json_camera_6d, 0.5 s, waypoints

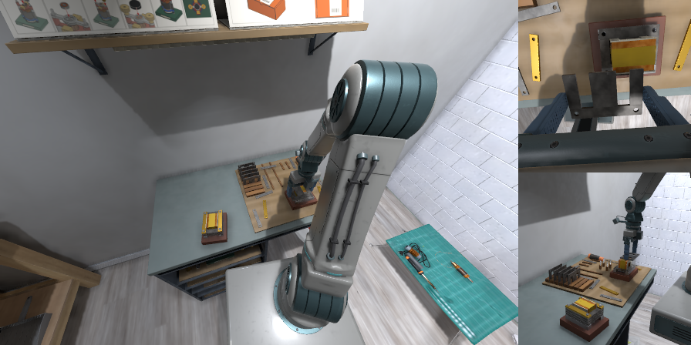R 177 81 749, -1 68 74, 95 -21 21, 96. Base. Camera 749, 0 -68 -73
{"arm": {"position": [0.177, 0.081, 0.749], "rotation": [-0.300, -0.704, 0.644, 0.954, -0.214, 0.211], "gripper": 0.096}, "base": [0.000, 0.000, 0.000]}

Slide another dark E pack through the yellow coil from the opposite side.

{"arm": {"position": [0.226, 0.128, 0.783], "rotation": [-0.292, -0.704, 0.647, 0.956, -0.213, 0.199], "gripper": 0.094}, "base": [0.000, 0.000, 0.000]}
